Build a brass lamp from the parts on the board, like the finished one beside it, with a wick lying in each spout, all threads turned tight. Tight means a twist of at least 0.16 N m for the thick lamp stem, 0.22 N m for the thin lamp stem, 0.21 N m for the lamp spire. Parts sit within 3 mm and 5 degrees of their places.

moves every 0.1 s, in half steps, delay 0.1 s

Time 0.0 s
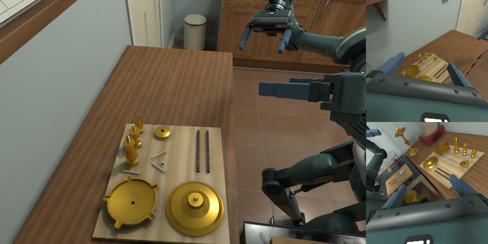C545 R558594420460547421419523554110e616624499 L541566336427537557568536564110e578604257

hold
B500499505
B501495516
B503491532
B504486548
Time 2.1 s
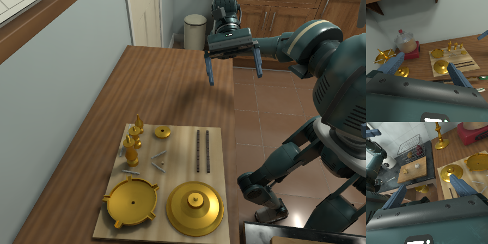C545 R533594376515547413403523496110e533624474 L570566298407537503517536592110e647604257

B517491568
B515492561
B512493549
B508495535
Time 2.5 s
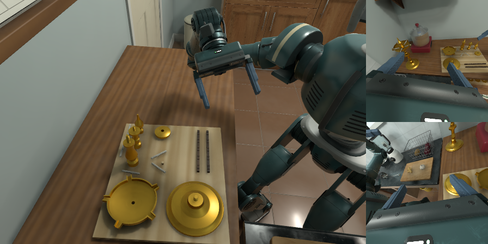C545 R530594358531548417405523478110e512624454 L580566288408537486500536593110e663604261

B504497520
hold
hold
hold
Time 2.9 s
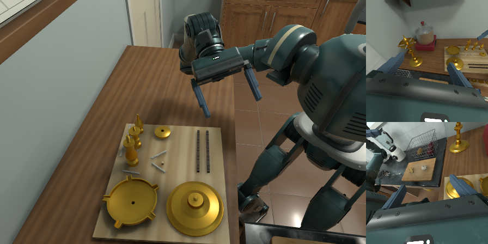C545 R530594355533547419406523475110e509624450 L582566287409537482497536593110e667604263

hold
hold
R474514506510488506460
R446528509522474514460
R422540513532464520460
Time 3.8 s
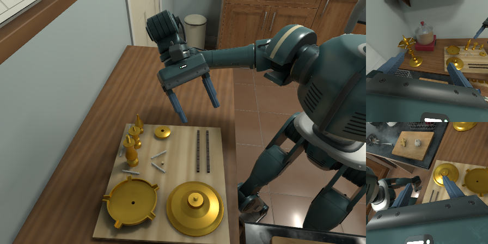C545 R507606359543577452416514448068e503612437 L582566287409537482496536593110e666604262

R394546521532460538500e490426466
R392544521528462540500e496434466 Le502500500
R390542519525462542500e498440464
R388544517523462544500e502446470
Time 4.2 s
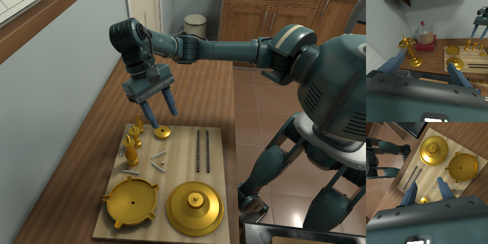C545 R485615364529594482431507428052e502598429 L582566287409537482497536593110e667603263

R392544515519464544500e504452480
R410546513516470538500e504466490
R436544509510480528500e500486496
R466530504504490516500e500500504
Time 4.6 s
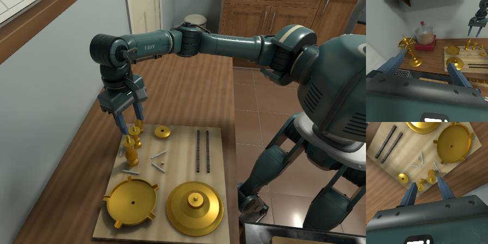C545 R464624367504600499449502414052e503591426 L582566287409537482497536593110e667603263

hold
hold
hold
R500518498
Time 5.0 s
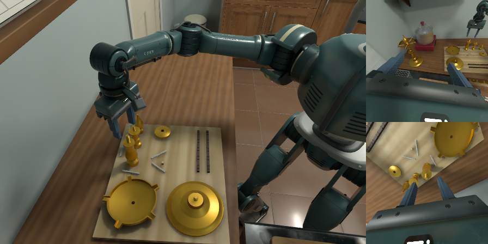C545 R462627367500600500451500413052e502591427 L582566287409537482497536593110e667603263

R502536498
R502550500
R502558500
R502558500
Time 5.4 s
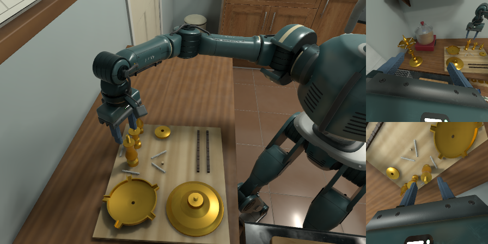C545 R462635367500600500451500413052e502596428 L582566287409537482497536593110e667603263

R502556500
R500546500
R500538500
R500526500
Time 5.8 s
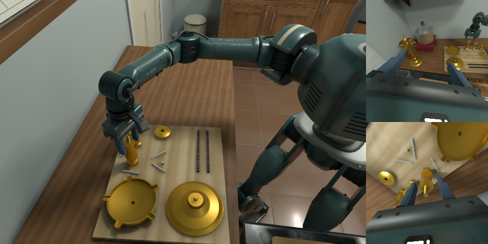C545 R462646366500600500451500413052e502600429 L582566287409537482497536593110e667603263

R500516500
R500508500
hold
hold
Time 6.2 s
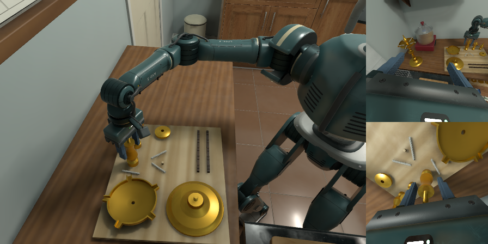C545 R462649366500600500451500413052e502601430 L582566287409537482497536593110e667603263

R500500504
R500500506
hold
hold
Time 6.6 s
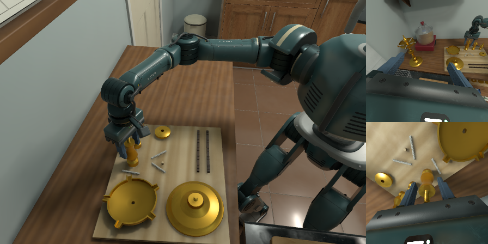C545 R462649367500600500451500413052e502601430 L582566287409537482497536593110e667603263

R500500500
hold
R500500500500500500460
R500500500500500500460
R500500500500500500460
R500500500500500500460
hold
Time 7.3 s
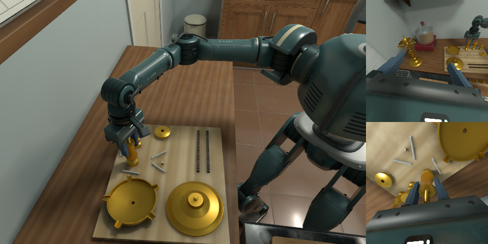C545 R462649367500600500451500413033e502601430 L582566287409537482497536593110e667603263

hold
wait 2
R500484500
R502468498500498500500
R512448486498488500500
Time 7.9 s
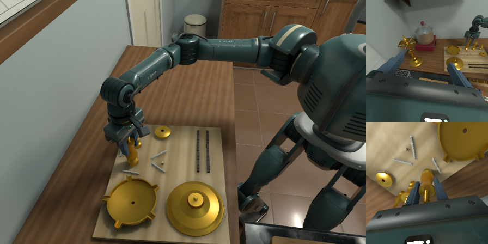C545 R462647367500600500452500413033e502600430 L582566287409537482497536593110e667603263

R530440470500476500500
R553450449500460500500
R571466433500446500500
R581474425500438500500
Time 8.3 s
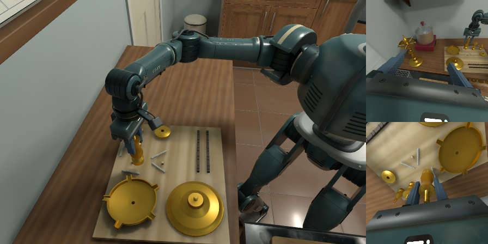C545 R472638357500600500478500402033e502596425 L582566287409537482497536593110e667603263

R583474423500436498500
R583474421498436498500
R583474421498436500500
R583474421500436500500
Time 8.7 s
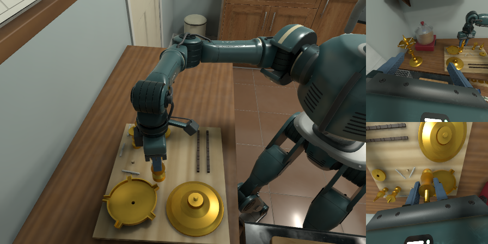C545 R490633341500600500525500403033e504594413 L582566287409537482497536593110e667603263

R581476423500438498500
R569490437500448498500
R553502451500458500500
R528504474500478500500
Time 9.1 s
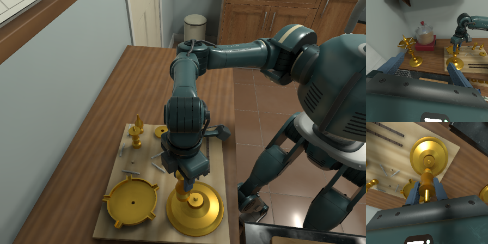C545 R505631327500600500561500421033e508593399 L582566287409537482497536593110e667603263

R510500492
R500498502498500500500
hold
R500496500500500500500
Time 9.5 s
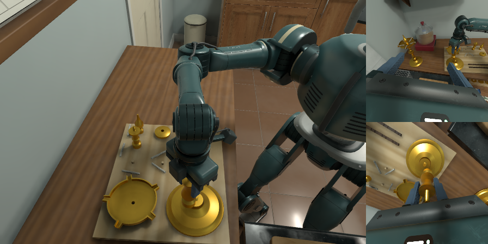C545 R506632325500600500563500423033e508593399 L582566287409537482497536593110e667603263

hold
hold
R510498512
R520500520
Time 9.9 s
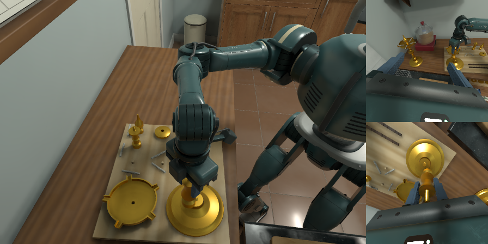C545 R507632326500600500563500423033e508593399 L582566286409537482497536593110e667603263

R522502524
R520502520
R512506514
R506508506
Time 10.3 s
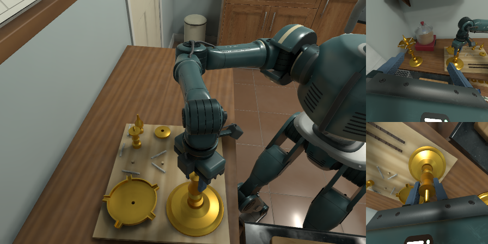C545 R511633330500600500563500423033e506595403 L582566287409537482497536593110e667603263

R502512502
R500512500e500498500
R500510500
R500506500
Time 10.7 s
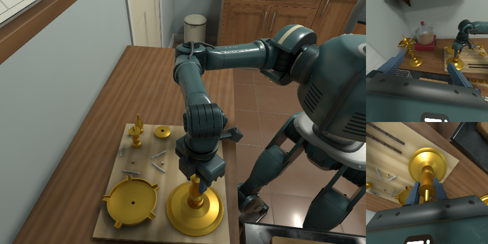C545 R510636331500600500563500423033e506595404 L582566287409537482497536593110e667603263

hold
hold
R498498500
hold
R498498500500508500500
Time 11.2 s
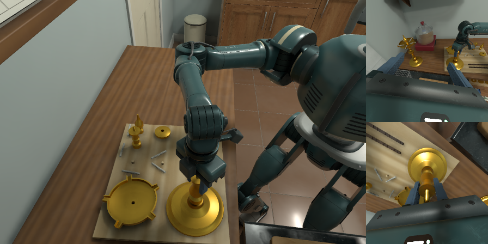C545 R511637331500600500563500423033e506595404 L582566287409537482497536593110e667603263

R498498500500548500500
R498498500500590502500
R498498500500612502500
R500498500500618502500
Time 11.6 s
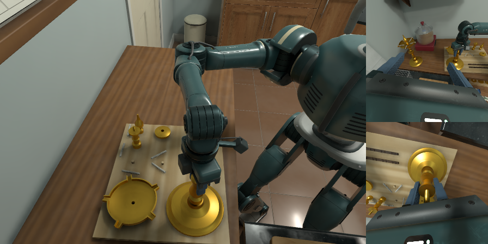C545 R511637331500600500514500401033e506595404 L582566287409537482497536593110e667603263

R500498500500618502500
R500498500500616502500
R500498500500616502500
R502498500500616502500
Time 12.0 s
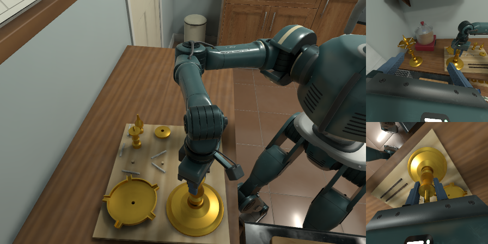C545 R511637331500600500435500424033e506595404 L582566287409537482497536593110e667603263

R502498500500618502500
R502498500500616502500
R502498500500616502500e500492504
R502498500500616504500
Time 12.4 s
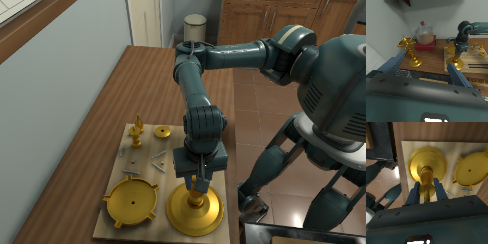C545 R511637331501600500400501501033e506594404 L582566287409537482497536593110e667603263

R500498500500616504500
R502498500500616504500
R502498500500616502500
R502498500502616502500
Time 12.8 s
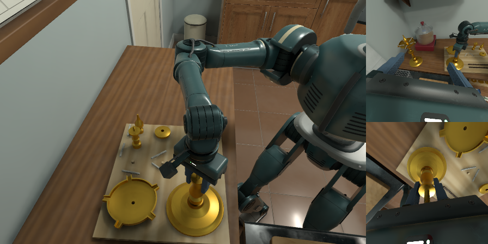C545 R511637330500600499435501576033e506593405 L582566287409537482497536593110e667603263

R502498500502616502500e502488498
R502498500502616502500
R502498500502616502500
R502498500502616502500
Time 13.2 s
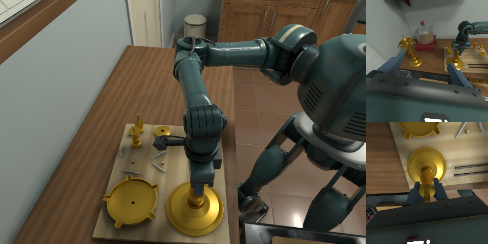C545 R511637330500600499515500599033e506592405 L582566287409537482497536593110e667603263

R502498500502616502500
R502498498502616502500
R502498498500616502500
R502498498500608502500
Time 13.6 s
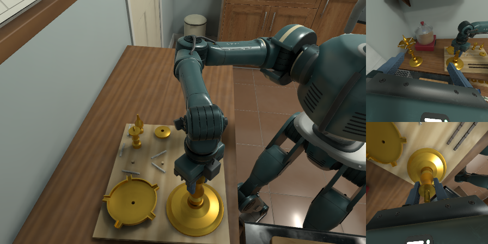C545 R511637331500600500584500554033e506591405 L582566287409537482497536593110e667603263

R502498498500568502500
R502498498500526502500
hold
hold
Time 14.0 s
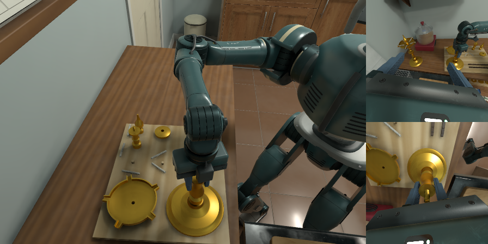C545 R511637331500600500597500526033e506590404 L582566287409537482497536593110e667603263

R502502498498500500514
hold
hold
hold
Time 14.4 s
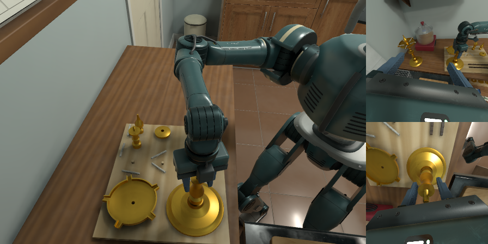C545 R511637330501600500597500526047e506591405 L582566287409537482497536593110e667603263

R498500500502490502500
R498500500502450500500
R500500500500408498500
R500500500500386498500
